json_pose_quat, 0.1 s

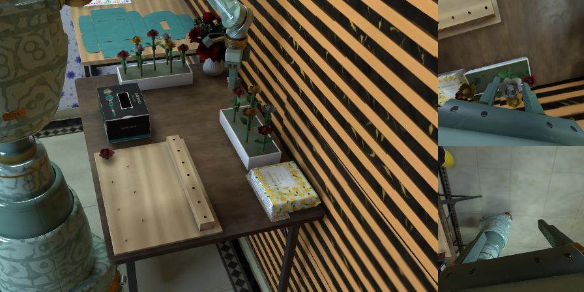R 368 -298 283, 0 0 -100, 0 -100 0, 110. L 231 641 207, 0 0 -100, -74 67 0, 46. Base. Camera 1339 -184 1040, -64 45 -62, 55 83 4
{"right": {"position": [0.368, -0.298, 0.283], "rotation": [0.000, 1.000, 0.000, 0.000], "gripper": 0.110}, "left": {"position": [0.231, 0.641, 0.207], "rotation": [0.002, 0.406, -0.914, 0.000], "gripper": 0.046}, "base": [0.000, 0.000, 0.000]}

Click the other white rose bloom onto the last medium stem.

{"left": {"position": [0.235, 0.642, 0.203], "gripper": 0.034}}
